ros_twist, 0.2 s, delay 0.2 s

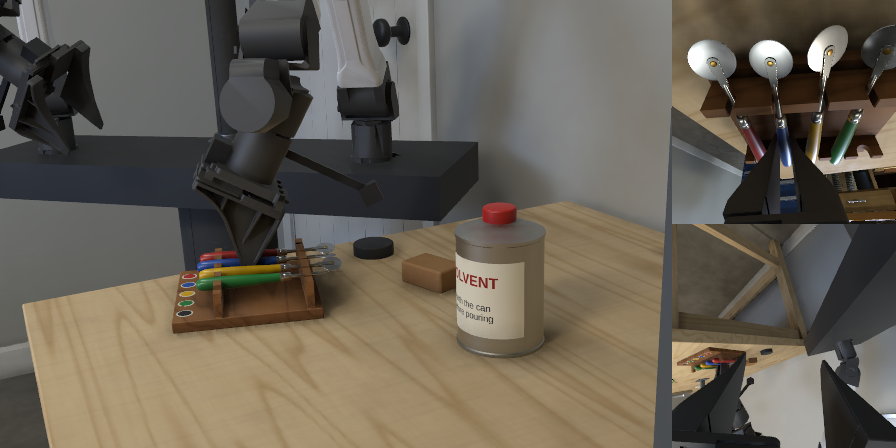R 288 -61 134, -15 76 -63, -95 6 30, 75. L 475 300 35, 21 -44 -87, 88 48 -3, 11. Camera 1258 733 334, -88 -37 -28, -37 93 -6

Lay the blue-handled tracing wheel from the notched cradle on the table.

right_twist: {linear: {x: 0.000, y: 0.000, z: 0.000}, angular: {x: 0.00, y: 0.00, z: 0.00}}
right_gripper: {position: 0.075}
left_twist: {linear: {x: -0.003, y: -0.001, z: 0.029}, angular: {x: -0.01, y: 0.02, z: 0.00}}
left_gripper: {position: 0.001}
